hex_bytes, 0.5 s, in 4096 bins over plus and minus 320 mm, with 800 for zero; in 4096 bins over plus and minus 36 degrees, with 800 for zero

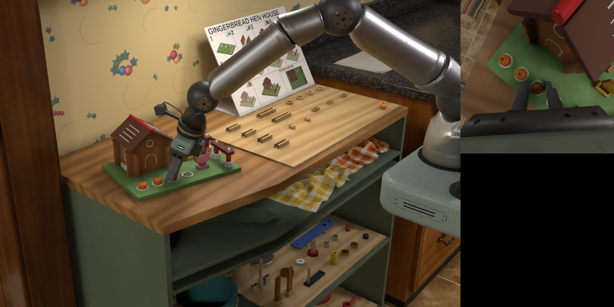R -147 714 1404, -37 93 8, 21 0 98, 30. Base. Camera 748, 0 43 90, 100 1 0

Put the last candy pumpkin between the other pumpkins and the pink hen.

7D28EE6668007C87DFBA5800800800
